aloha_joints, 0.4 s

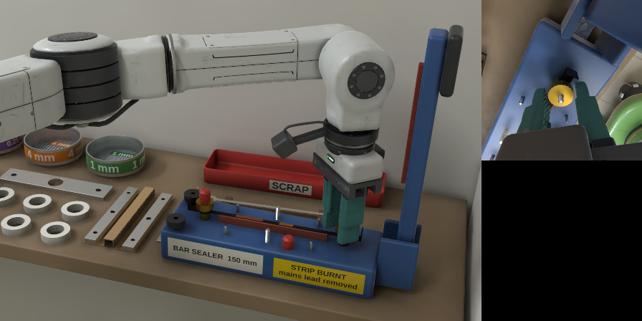R joints 19 84 83 55 -81 -92 -12, 733 -482 81, 0 0 -100, -88 -48 0, 30. Torso joints 296. Camera -92 -416 618, 88 8 -48, 10 -99 3
[0.337, 1.459, 1.452, 0.956, -1.413, -1.598, -0.215, 0.32, 0.296]

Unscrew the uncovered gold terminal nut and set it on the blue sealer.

[0.343, 1.470, 1.471, 0.922, -1.435, -1.589, 0.752, 0.32, 0.296]
